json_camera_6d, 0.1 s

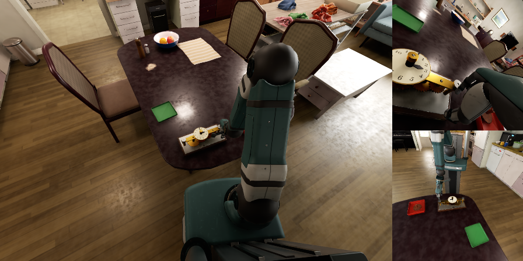R 153 12 899, 0 54 84, 1 -84 54, 25, tips 15 19 124, 15 74 126, 7 44 74. Base. Camera 863, 0 -54 -84
{"arm": {"position": [0.153, 0.012, 0.899], "rotation": [-1.000, -0.012, 0.007, 0.014, -0.843, 0.538], "gripper": 0.025, "thumb": [0.015, 0.019, 0.124], "index": [0.015, 0.074, 0.126], "middle": [0.007, 0.044, 0.074]}, "base": [0.000, 0.000, 0.000]}

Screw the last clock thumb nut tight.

{"arm": {"position": [0.135, 0.004, 0.904], "rotation": [-1.000, 0.024, -0.017, -0.030, -0.842, 0.538], "gripper": 0.025, "thumb": [0.015, 0.018, 0.124], "index": [0.015, 0.074, 0.126], "middle": [0.007, 0.044, 0.073]}, "base": [0.000, 0.000, 0.000]}
